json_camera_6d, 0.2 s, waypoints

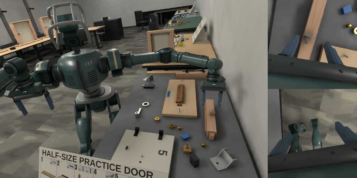R -433 93 723, 14 87 48, -98 20 -6, 110. L 408 80 843, -5 99 10, -96 -7 26, 64. Base. Camera 1378, -14 -87 -48
{"right": {"position": [-0.433, 0.093, 0.723], "rotation": [0.150, 0.456, -0.877, -0.978, 0.198, -0.064], "gripper": 0.110}, "left": {"position": [0.408, 0.080, 0.843], "rotation": [-0.268, 0.085, -0.960, -0.962, -0.071, 0.263], "gripper": 0.064}, "base": [0.000, 0.000, 0.000]}

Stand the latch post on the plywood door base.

{"right": {"position": [-0.433, 0.093, 0.723], "rotation": [0.150, 0.456, -0.877, -0.978, 0.197, -0.064], "gripper": 0.110}, "left": {"position": [0.417, 0.080, 0.849], "rotation": [-0.373, 0.078, -0.924, -0.928, -0.050, 0.370], "gripper": 0.064}, "base": [0.000, 0.000, 0.000]}
